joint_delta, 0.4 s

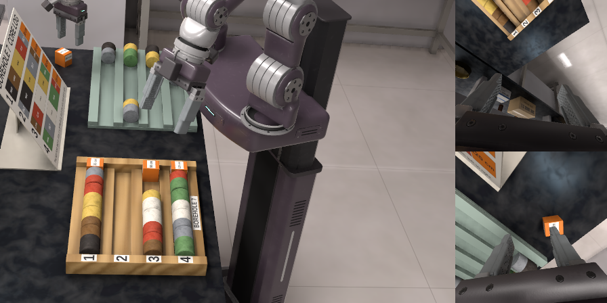R joints 62 69 -15 85 0 40 84, 292 -631 975, 0 0 -100, 55 -84 0, 61. L joints 19 -4 -9 128 0 41 0, 379 296 1294, 37 13 -92, -32 95 0, 94. Torso joints 842. Base. Camera 884 1377 2080, -42 -69 -58, -89 44 13

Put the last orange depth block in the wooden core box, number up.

R517645484273498593499500 L503501500500502499496500 B500500500
